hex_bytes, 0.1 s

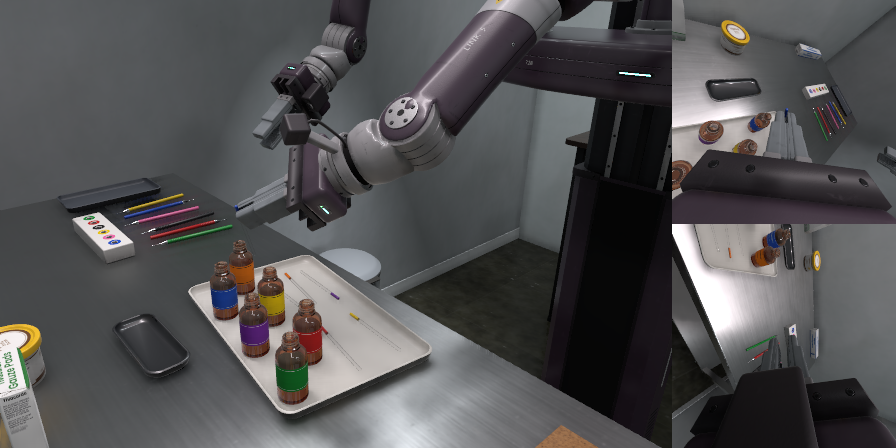R -115 227 882, -58 59 -56, -43 -81 -41, 14. L -104 251 613, -83 50 24, -1 -45 89, 3. Camera 1252, 0 40 92, 100 1 0

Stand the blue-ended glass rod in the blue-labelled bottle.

800800800800800800DAB85182983C7F582B8E5FFF
